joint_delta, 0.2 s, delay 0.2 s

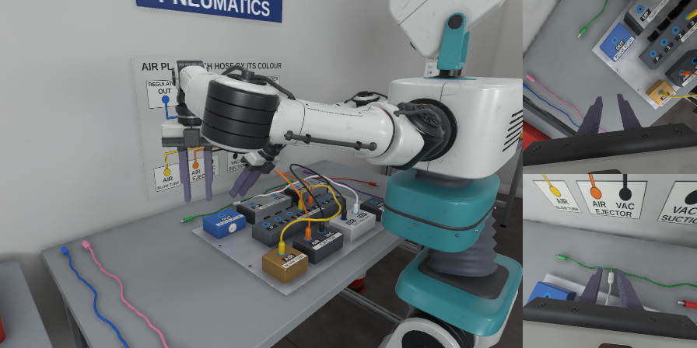R joints 87 -6 -101 63 -113 55 -105, 597 153 46, 47 28 -84, 14 -96 -24, 36. L joints 127 73 -118 100 -78 95 -15, 419 421 171, -1 0 -100, -66 -76 1, 36. Torso joints 373. Base. Camera -167 799 462, 67 -66 -33, -70 -71 1

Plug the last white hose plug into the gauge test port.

R474497486488485477506500 B500500500
